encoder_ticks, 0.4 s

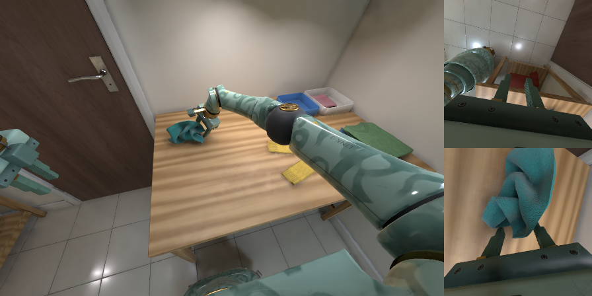R joints 89 3 -94 29 -96 63 -113, 718 -56 36, 28 34 -90, 83 38 40, 58. L joints 112 71 -94 115 133 -114 -8, 445 344 190, 1 -1 -100, 100 0 1, 30. Torso joints 257. Base. Head -14 49. Camera 177 -19 509, 64 -16 -75, -25 -97 0
3062,2079,980,2377,952,2765,767,58,3317,2855,979,3362,3561,755,1958,30,257,0,0,2048,1884,2603

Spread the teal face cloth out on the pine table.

3062,2082,979,2381,951,2765,769,18,3317,2855,979,3362,3561,755,1958,30,257,0,0,2048,1884,2603
